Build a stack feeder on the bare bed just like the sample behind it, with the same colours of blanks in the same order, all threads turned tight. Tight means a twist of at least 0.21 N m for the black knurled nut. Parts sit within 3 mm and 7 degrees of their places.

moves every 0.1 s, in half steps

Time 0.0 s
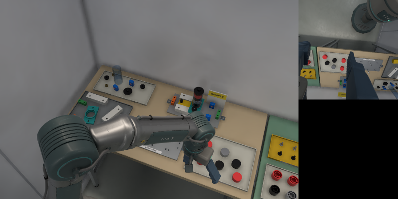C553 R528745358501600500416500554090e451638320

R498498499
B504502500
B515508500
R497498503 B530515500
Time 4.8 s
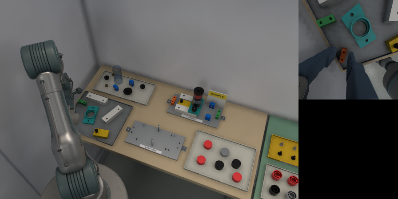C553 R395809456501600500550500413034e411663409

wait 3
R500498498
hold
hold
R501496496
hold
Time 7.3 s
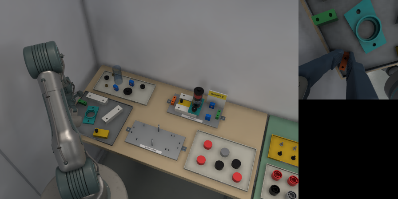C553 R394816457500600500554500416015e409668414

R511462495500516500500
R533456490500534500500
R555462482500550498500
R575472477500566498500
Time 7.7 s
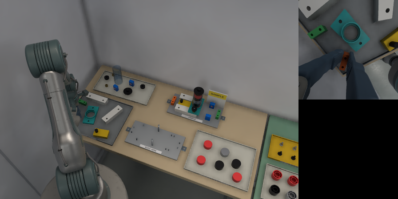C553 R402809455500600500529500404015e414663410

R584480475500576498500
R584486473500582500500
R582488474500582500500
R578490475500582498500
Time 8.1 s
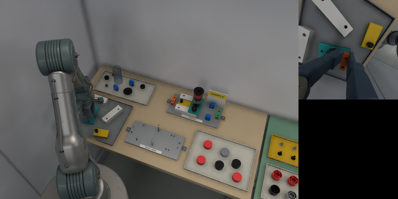C553 R419806451499600500473500404015e424658407

R577492477500582498500
R576494475500582498500
R576494475500580498500
R577494477500580498500
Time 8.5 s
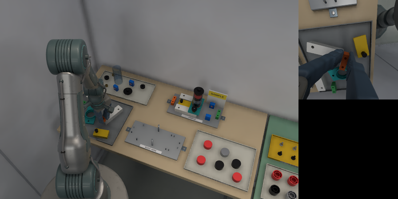C553 R432806447499600500429499429015e433656404

R576494475500582498500
R578496475500582498500
R580496474501582498500
R586498475500580498500
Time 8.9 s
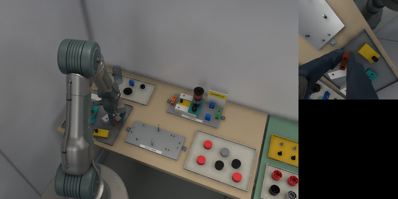C553 R450805441499600500401499487015e442655402

R588500474500578498500
R581506476500570498500
R567514477500558498500
R544522485500538498500
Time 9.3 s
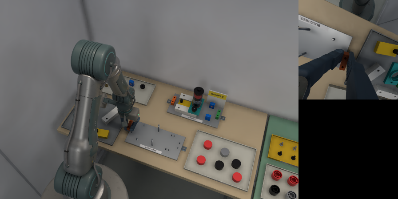C553 R465808437499600499405499532015e452656401

R523526492501520498500
R505516497
R500504498
R498498499500500500500
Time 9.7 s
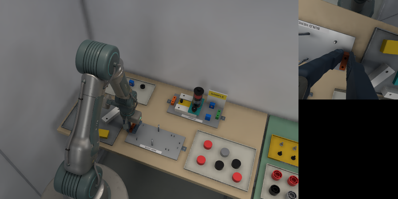C553 R467811437500600500407500537015e455658403

R500498498
hold
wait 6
R500500498
R498504500501500498500
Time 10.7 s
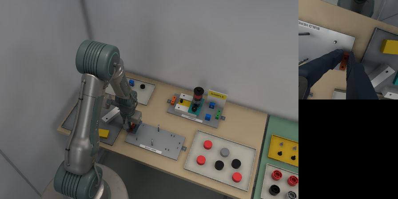C553 R467811437500600500407500537015e455658403

R497506503
R496508501
R500508500
R501510498
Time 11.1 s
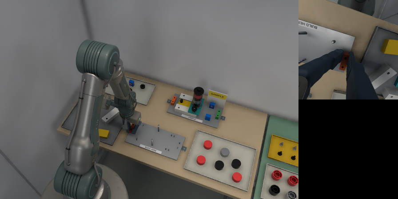C553 R466813437501600500407501537015e455659405

R501510498
R500510498500502500500
R500510498
R500508498
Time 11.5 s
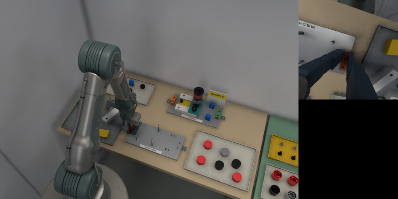C553 R466815437501600500407501538015e456661407

R500506498
R500498498
hold
hold
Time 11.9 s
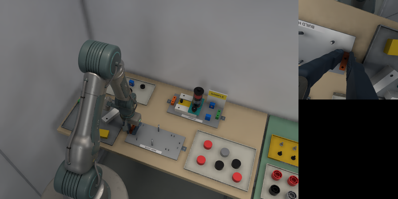C553 R467815437501600500407501538015e456661407

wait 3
R500498498500500500510
R500498498500500500508
hold
hold
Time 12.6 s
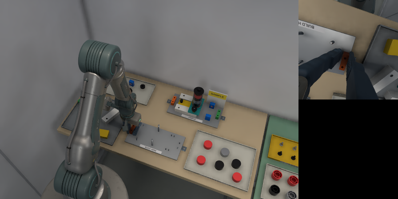C553 R466815437501600500407501538023e456661407

hold
hold
R500496498
R500492498
R498482499
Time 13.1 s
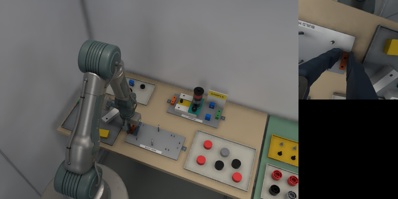C553 R466815437501600500408501538023e455661407

R498464499
R491452506500504500500
R478452520500510500500
R459460541500516500520
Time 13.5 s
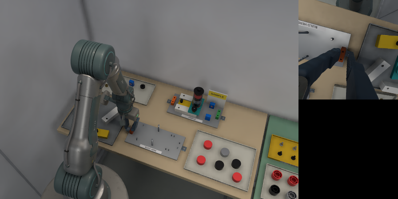C553 R463806440501600500409501542023e452656402

R436472565500524500500
R419482582500530500500
R411490590500534502500
R416496585500532502500
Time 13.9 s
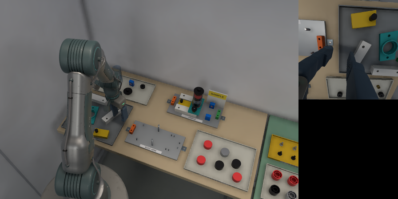C553 R448803457501600500420501560043e442657406

R428506569500524502500
R450516547500516502500
R473526525500510502500
R492524508
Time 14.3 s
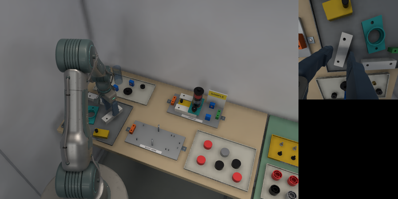C553 R439807466501600499427501569043e436663413

R498514500502502501500
hold
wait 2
R501498498
hold
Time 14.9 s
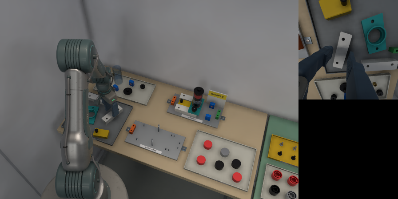C553 R438808466500600500428500569043e436664414

hold
hold
hold
R501496498
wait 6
R501516496
R502534493
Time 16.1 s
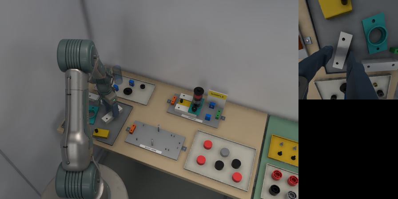C553 R439810466500600500428500569043e436665414

R504538493
R505528495
R503514495
R501504496500500500460
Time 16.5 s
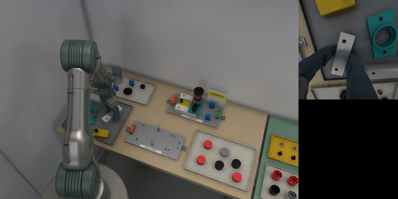C553 R439816465500600500428500569043e437669418

R501496498500500500460
R501496498500500500460
R501496498502500500460
hold
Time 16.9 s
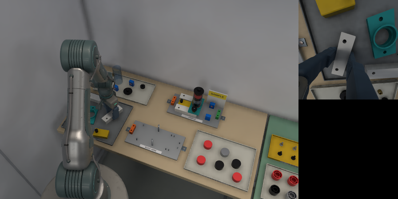C553 R439816465500600500428500569032e437669418

hold
R500494498500498500500
R501476498500490500500
R507454494500480500500
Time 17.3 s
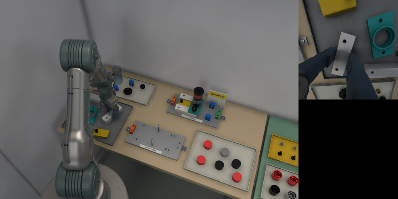C553 R439813465500600500425500566032e437668417

R521436486500464500500
R539434476500448500500
R558444467500432502500
R570456460498422500500
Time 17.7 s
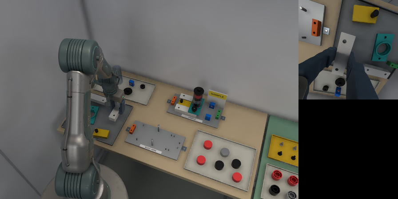C553 R448802460499600501405499532032e441659408

R578468456498418500500
R578472456500418498500
R575476455500418500500
R574478457500418498500
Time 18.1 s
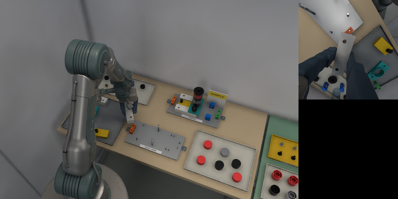C553 R462797453499600501402500482032e448654400

R576482457498418499500
R580484456498418499500
R583486453500418500500
R583488453500420500500
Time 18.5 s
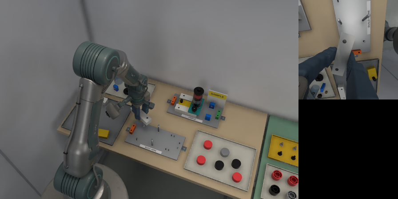C553 R480794443499600501433500426032e456652394

R576498457500432498500
R562506466500446498500
R538518478500464498500
R518524489500480498500
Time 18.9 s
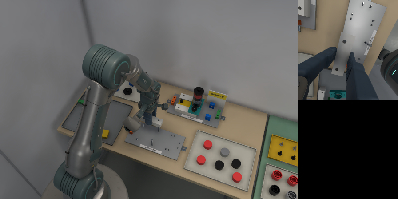C553 R491797437499600500461500408032e463653391

R503518497
R500506498
hold
hold
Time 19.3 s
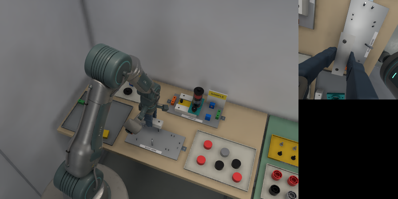C553 R491798437500600500463500407032e464654393

hold
hold
hold
R498498500
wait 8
R500498498
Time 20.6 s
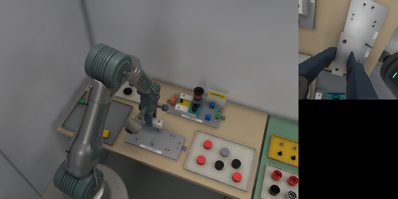C553 R491799437500600500463500407032e464654393

R499504496
R499508496
R498510499501500498500
R498508499
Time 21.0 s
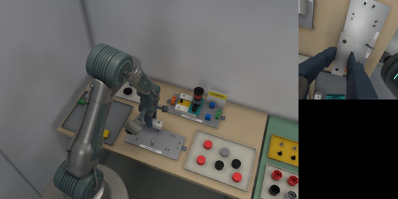C553 R491801437500600500463500407032e465655394

R498508499
R500508498
R500510498
R500510498
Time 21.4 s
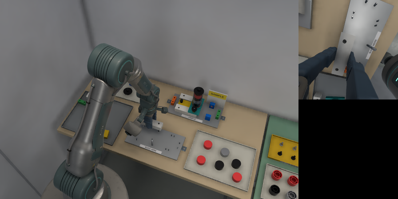C553 R491803437501600500463500407032e465656396

R500508498
R500508498
R500508498
R500510498
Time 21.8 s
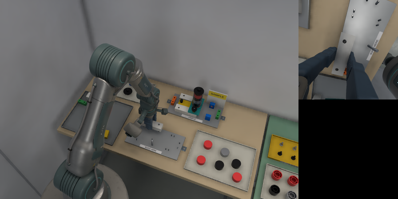C553 R491805437501600500463501407032e466658397

R500508498
R500508498
R498508499
R498510499
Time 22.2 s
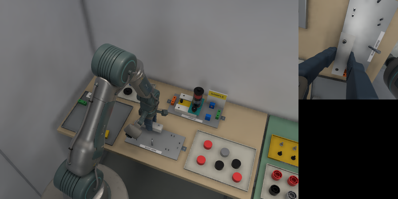C553 R491808437501600500463501407032e467659399

R500510498
R500508498
R500508498
R500508500
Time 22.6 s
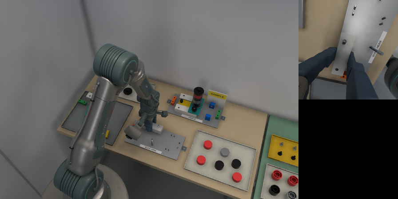C553 R491810437501600500463500407032e468660400

R500510500
R500508498
R498508499
R498508499
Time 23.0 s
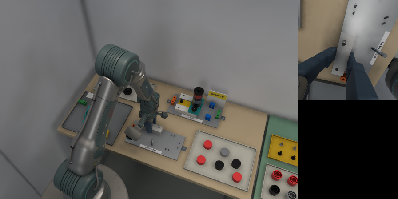C553 R491813437501600500463501407032e469662401

R500510498
R500510498
R500508498
R498506499
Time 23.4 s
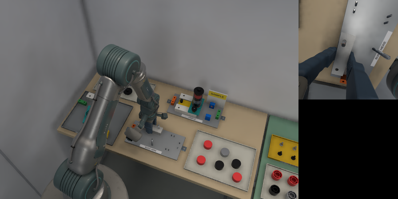C553 R491814437501600501463501407032e470663403

R500496498
hold
hold
hold
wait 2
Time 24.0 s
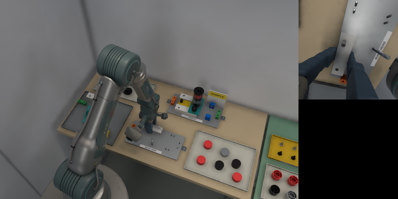C553 R491814437501600500463501407032e470663403

R498498499500500500510
R498498499500500500507
hold
hold
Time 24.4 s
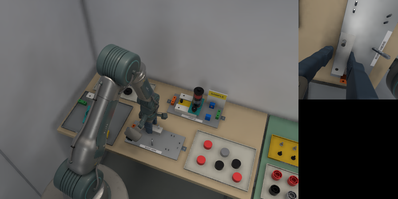C553 R491814437501600500463500407040e470663403

R500496498
R500492498
R499482496
R497466497
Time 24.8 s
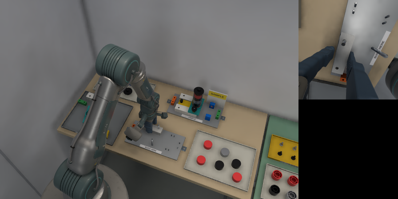C553 R491813437501600500463500407039e469662402

R488458503
R475460514
R451470528498500500500
R430478544
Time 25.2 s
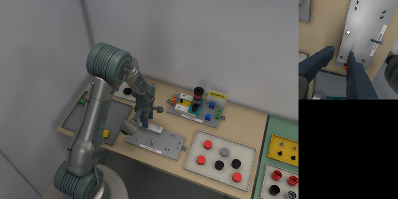C553 R484805441501600500463500407039e464658399

R411484555498500500504
R400488562
R392490564499500502500
R391492566
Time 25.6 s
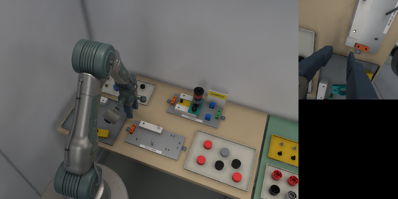C553 R464803454501600498462499407043e452658404

R391494566
R393496566499500502500
R393498566
R393500568
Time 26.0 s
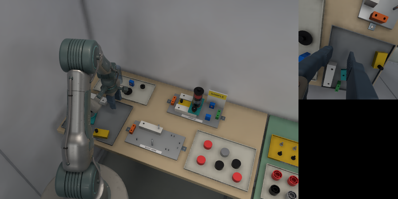C553 R442803468500600497462497407043e440662411

R395500565501500504500
R398502562
R411506555
R427512545500500502500
